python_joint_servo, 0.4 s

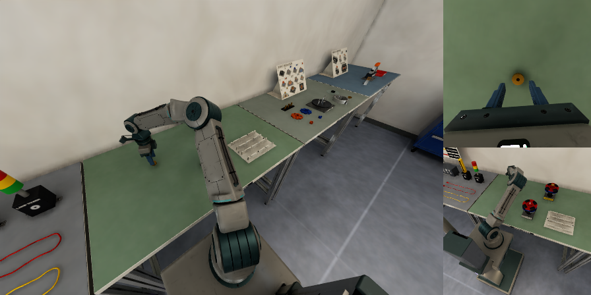R joints 25 52 54 84 -43 67 -31, 640 74 48, -1 0 -100, 92 -39 -1, 50. Torso joints 468. Base. Camera -10 101 634, 58 -44 -69, -60 -80 0
arm.servo_j([0.430, 0.906, 0.940, 1.464, -0.758, 1.165, -0.542])
arm.gripper.move(0.050)
torso.move(0.468)
base.move(0.000, 0.000, 0.000)

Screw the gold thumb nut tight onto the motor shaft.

arm.servo_j([0.427, 0.912, 0.934, 1.469, -0.766, 1.148, -0.541])
